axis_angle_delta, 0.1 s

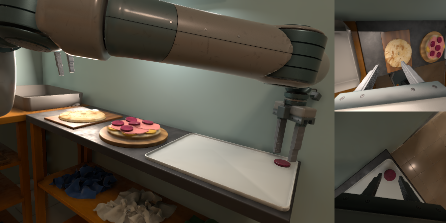R 578 -720 44, 0 0 -100, -87 -50 0, 61. L 684 291 225, -6 -26 -96, -21 -94 27, 80. Base. Camera -198 -564 307, 92 32 -22, 34 -94 8

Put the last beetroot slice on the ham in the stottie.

right position: 0.0 0.0 -0.4
left position: 0.0 0.0 0.0
base: 0.0 0.0 0.0
